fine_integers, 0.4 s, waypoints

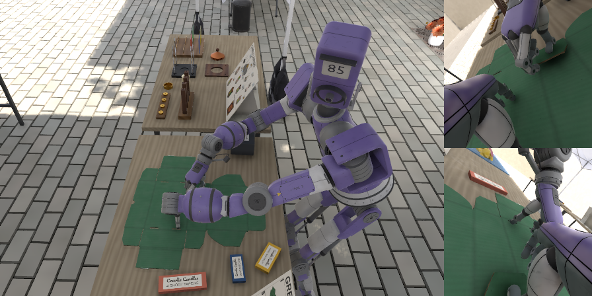R 538 -66 19, 14 14 -98, 67 71 20, 29, tips 17 17 107, 16 77 107, 6 44 74, -10 40 66. L 624 20 12, 2 0 -100, -10 99 0, 75, tips 15 13 123, 18 -108 122, 6 -44 74, -10 -40 66. Base. Camera 573 856 1108, -12 -73 -67, -99 14 1
53834,-6591,1920,11221,28348,2882,2889,1661,1652,10668,1614,7695,10734,582,4389,7402,-1016,4013,6620,62418,2024,1173,-1581,31212,25,7453,1531,1338,12262,1805,-10843,12236,640,-4386,7438,-981,-4024,6603,0,0,0

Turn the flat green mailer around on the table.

53262,-6811,1580,9987,28955,2745,1587,1717,2681,10651,1714,6662,10734,629,4385,7409,-1036,4016,6658,60550,3495,4733,-2877,31292,-78,5166,1666,9,12464,1544,-8640,12209,640,-4377,7508,-979,-4037,6654,-10,-5,-4
